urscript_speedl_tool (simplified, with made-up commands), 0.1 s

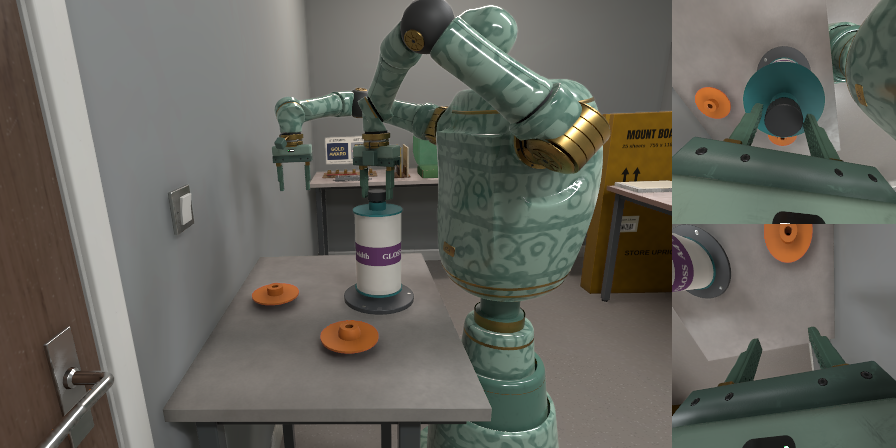R -131 215 1195, 0 100 -1, -100 0 3, 66. L 96 212 1024, 0 100 0, 84 0 -54, 58. Base. Camera 504, -1 27 96, 100 4 0

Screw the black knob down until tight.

right: speedl(in_tool([0.000, 0.000, 0.000, 0.00, 0.00, 0.00]), a=5)
right: rq_move(103)
left: speedl(in_tool([-0.004, -0.007, -0.001, -0.02, 0.00, 0.01]), a=5)
left: rq_move(153)
set_base([0.000, 0.000, 0.00])
